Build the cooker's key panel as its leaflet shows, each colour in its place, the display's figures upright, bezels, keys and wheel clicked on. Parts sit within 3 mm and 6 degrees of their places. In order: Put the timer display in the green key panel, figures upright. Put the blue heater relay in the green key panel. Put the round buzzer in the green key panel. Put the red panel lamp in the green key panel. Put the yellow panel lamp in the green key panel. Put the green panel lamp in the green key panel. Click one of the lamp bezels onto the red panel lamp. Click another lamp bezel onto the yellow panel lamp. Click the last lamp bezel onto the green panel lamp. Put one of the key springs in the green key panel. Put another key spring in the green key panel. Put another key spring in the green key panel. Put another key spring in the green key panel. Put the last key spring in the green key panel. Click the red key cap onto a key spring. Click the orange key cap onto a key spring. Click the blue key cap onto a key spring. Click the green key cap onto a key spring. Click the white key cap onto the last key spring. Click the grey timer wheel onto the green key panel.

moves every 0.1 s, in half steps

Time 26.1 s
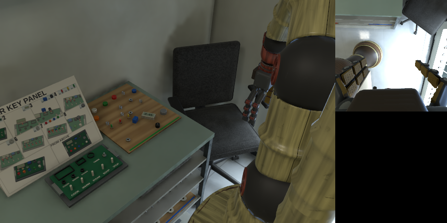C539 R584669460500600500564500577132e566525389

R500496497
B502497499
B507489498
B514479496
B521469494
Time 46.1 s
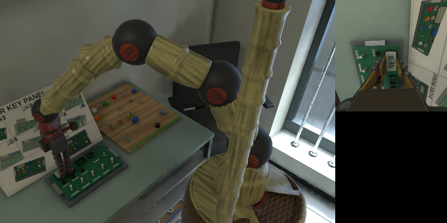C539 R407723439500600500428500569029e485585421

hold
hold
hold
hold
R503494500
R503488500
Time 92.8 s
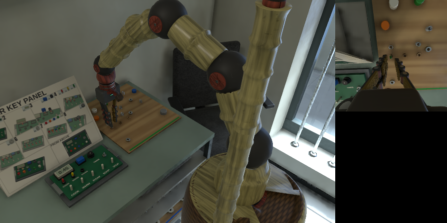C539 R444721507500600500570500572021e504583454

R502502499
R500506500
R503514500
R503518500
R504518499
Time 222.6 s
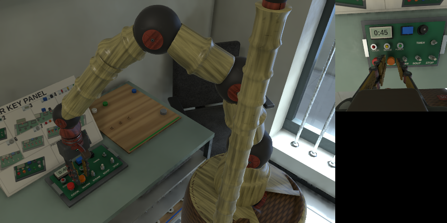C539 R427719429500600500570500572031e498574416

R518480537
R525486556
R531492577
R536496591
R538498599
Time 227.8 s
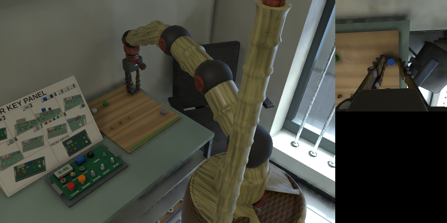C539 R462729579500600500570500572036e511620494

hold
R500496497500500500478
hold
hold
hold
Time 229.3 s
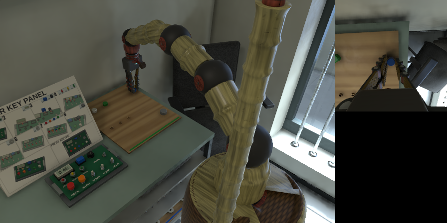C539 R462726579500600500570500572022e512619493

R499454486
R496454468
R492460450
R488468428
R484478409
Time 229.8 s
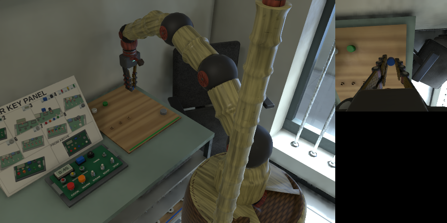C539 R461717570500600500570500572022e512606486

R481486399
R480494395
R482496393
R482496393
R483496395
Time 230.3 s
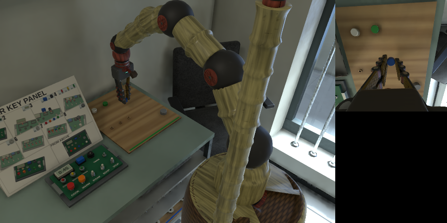C539 R455716539500600501570500572022e510590471

R483496395
R481496396
R481496396
R481498396
R481498396
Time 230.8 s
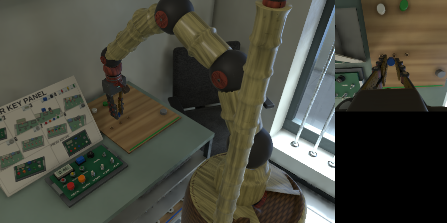C539 R449716512500600501570500572022e509581456

R481496396
R484496397
R484496397
R484498397
R482496398
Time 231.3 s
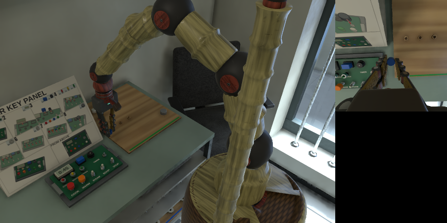C539 R443716484500600501570500572022e507575442

R482496398
R482496398
R482496398
R482496398
R484498399
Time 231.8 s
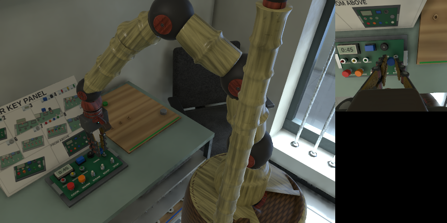C539 R438716456500600500570500572022e506571428

R484496409
R488496421
R491500439
R493504455
R497506470
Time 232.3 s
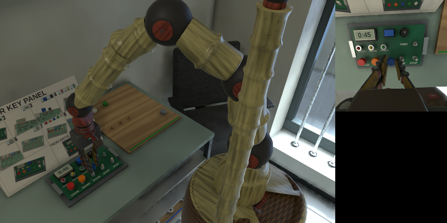C539 R435717438500600500570500572022e504571420

R498506481
hold
R502498499
hold
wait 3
R504496502
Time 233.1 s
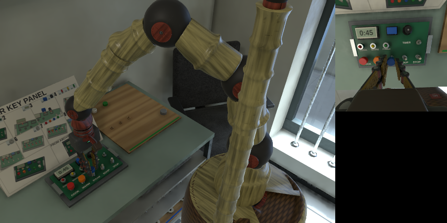C539 R434718437500600500570500572022e503571419

R505496504
hold
hold
hold
R500498500
R501502502
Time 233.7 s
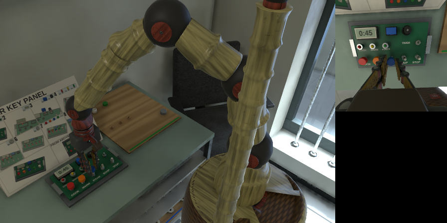C539 R434718437500600500570500572022e503571419

R503504500
R503504500
R503502500
R503502500
hold
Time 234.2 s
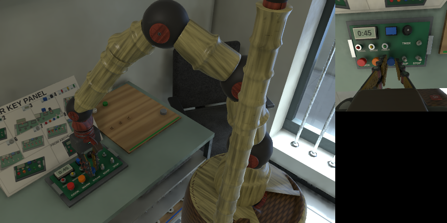C539 R434720437500600500570500572022e502572419

hold
hold
R503498500
R503502500
R503508500
R502512499
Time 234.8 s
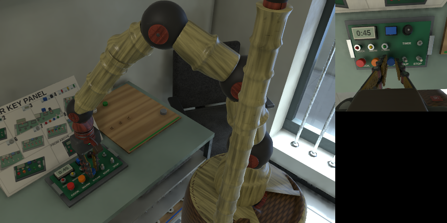C539 R435721437500600499570500572022e502573420

R503512500
R503516500
R503518500
hold
R503520500
hold
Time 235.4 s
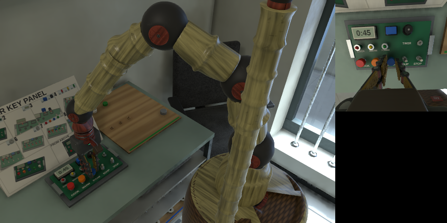C539 R435722437500600500570500571022e501574420

hold
R503508500
R503498500
R503494500
R503492500
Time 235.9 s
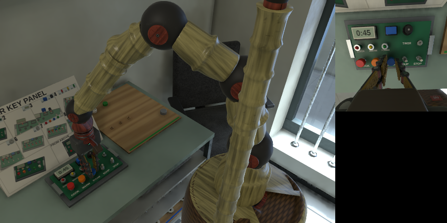C539 R435721437500600500570500572022e501573420

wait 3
R503494500
hold
hold
R503494500500500500510
R503494500500500500509
hold
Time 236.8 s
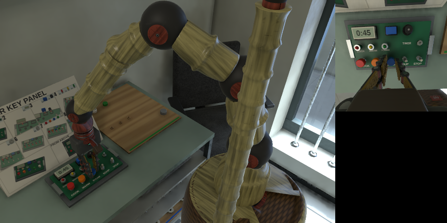C539 R435721437500600500570500572022e502573419

hold
hold
hold
hold
hold
R503494500
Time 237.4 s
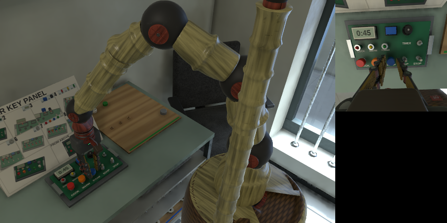C539 R435721437500600500570500571031e502573419

R503486500
R505480506501500502505
R512476516
R522480536
R531486557
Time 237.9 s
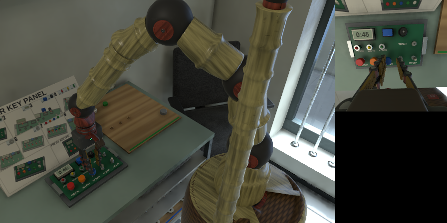C539 R436718440499600500570500572031e505570420

R539494578
R542496594
R539496601
R534496605
R529498604
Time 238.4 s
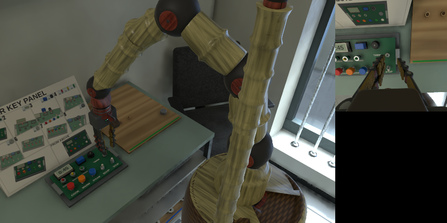C539 R445717463499600500570501571036e510570432

R523498603
R516496603
R510498603
R503498603
R498496602
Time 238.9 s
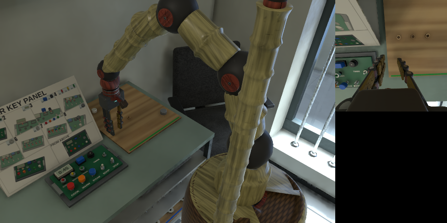C539 R450717493500600500570501572036e510575446

R490496603
R485496602
R479498601
R471496600
R465498599
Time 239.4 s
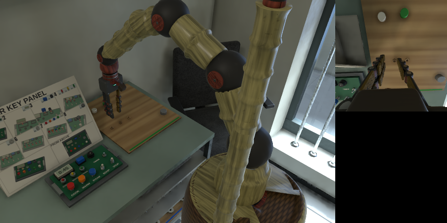C539 R444717521500600500570500572036e505586460

R460498599
R458504593
R457508583501500502500
R461514568
R468514554
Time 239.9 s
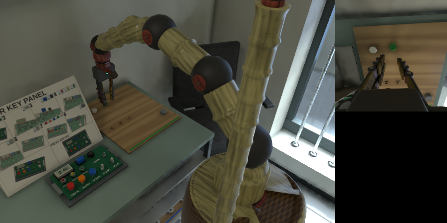C539 R434718543500600499570500572036e498604474

R476510538
R485502524
R491498512
hold
hold
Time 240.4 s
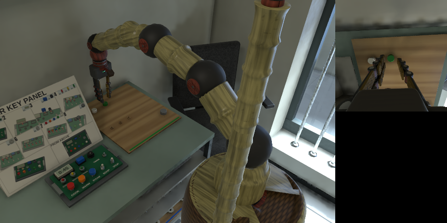C539 R429721551500600500570500572036e495612478

hold
hold
hold
R502502499
R502510499
R502520499
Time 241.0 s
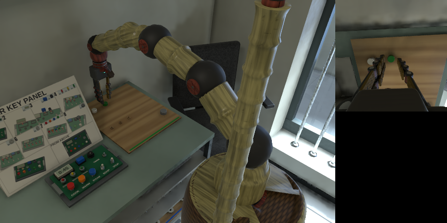C539 R429723551500600500570500572036e495612478

R502524499
R503522498
R503518498
R503512498
R503506500
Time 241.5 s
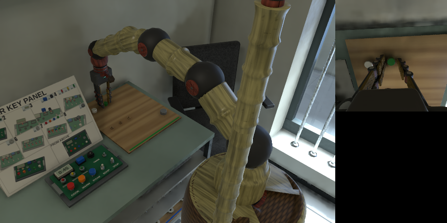C539 R429729551500600500570500572036e494616479

R503500500
hold
R503496498500500500478
hold
hold
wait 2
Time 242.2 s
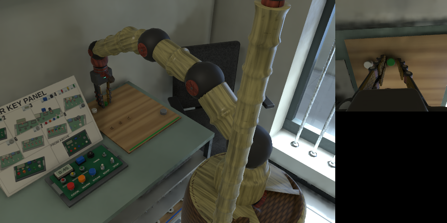C539 R429729551500600500570500572030e494616479

hold
hold
hold
hold
hold
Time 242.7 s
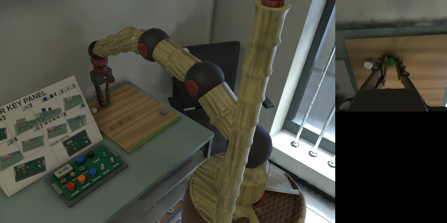C539 R429729551500600500570500572022e494616479

R502496499
R502488499
R503478498
R505462494
R510452487
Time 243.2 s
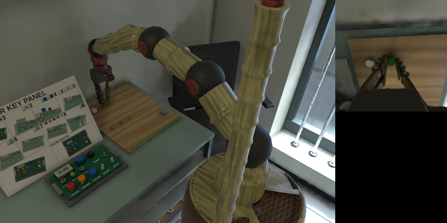C539 R429725550500600500570500572022e495613478

R520452470
R531460449
R542470423
R547478406
R548488398
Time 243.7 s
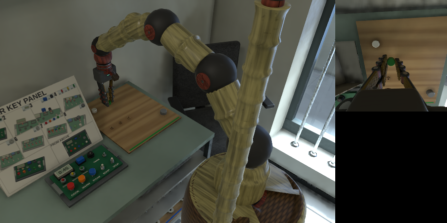C539 R437716535499600501570500572022e501594468

R546494395
R539498392
R533498392
R526498392
R523498392
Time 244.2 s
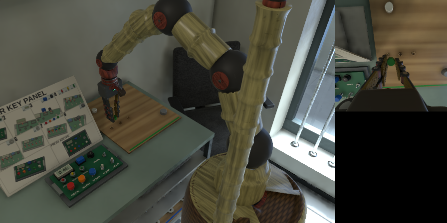C539 R446716506499600501570500572022e508579452

R518496391
R512496390
R505496391
R499498390
R494496389
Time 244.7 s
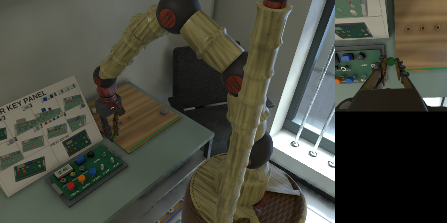C539 R448716477500600501570500572022e510572437

R491496389
R487496397
R484498409
R483500428
R488504444
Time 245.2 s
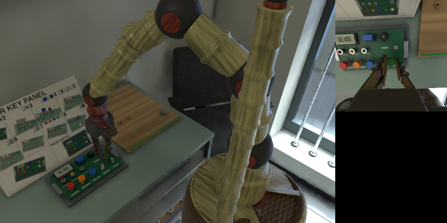C539 R445716453500600501570500572022e510569424

R492506463
R497506480
R500502493
hold
R502496499
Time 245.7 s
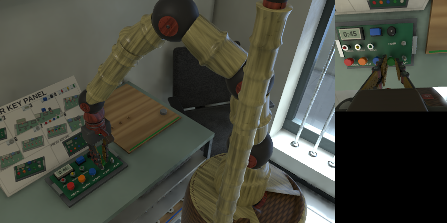C539 R443718445500600500570500572022e508570423

hold
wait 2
R503498500
R501502502
R501504502
R503504500
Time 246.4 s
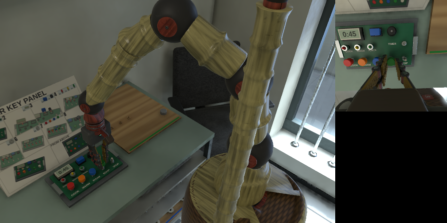C539 R442719446500600500570500572022e507570423

R503502500
R503502500
R503502500
hold
hold
R502498499
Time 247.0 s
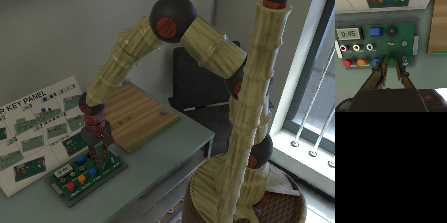C539 R442720446500600500570500572022e507571423

R502502499
R503508500
R503512500
R503512500
R503514500
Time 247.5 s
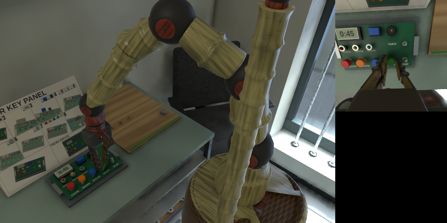C539 R443721446500600500570500572022e506572423

R503516500
R503518500
hold
hold
R503508500
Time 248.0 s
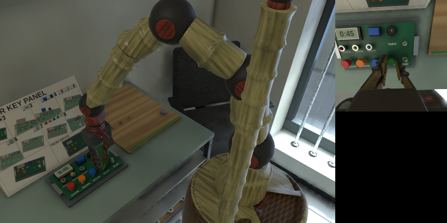C539 R443721446500600500570500572022e505572423

R503498500
R503494500
R503492500
hold
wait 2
R503494500
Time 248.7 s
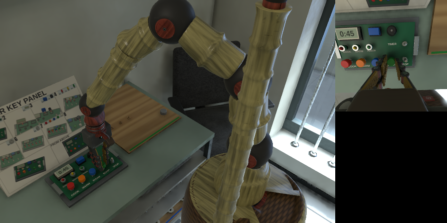C539 R443721446500600500570500572022e506571423

hold
hold
R503494500500500500510
R503494500500500500509
hold
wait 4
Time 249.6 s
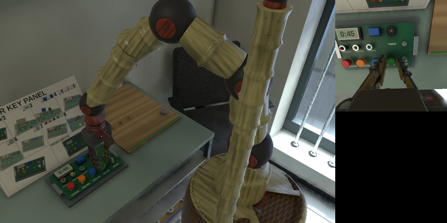C539 R443721446500600500570500572031e507571423

R502498499
R502494499
R503488500
R505480506500500500505
R509476516
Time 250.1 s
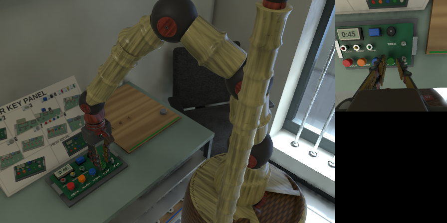C539 R443719446500600500570500572031e507570423

R518480534
R527486555
R533492576
R534496595
R532498604
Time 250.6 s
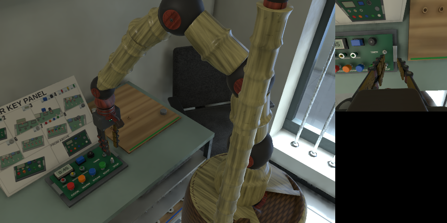C539 R450717465500600499570501571036e512569430

R523498606
R513496603
R506496601
R495496599
R486496597
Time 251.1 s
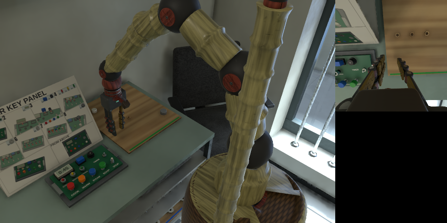C539 R452717490500600499570501571036e511574444

R476496594
R468496593
R459498589
R450498586
R442498582
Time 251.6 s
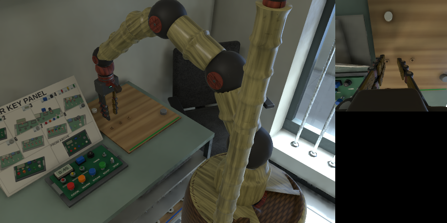C539 R440717517500600499570500572036e504585457

R435500580
R432504572
R433510561
R441514548
R451514538
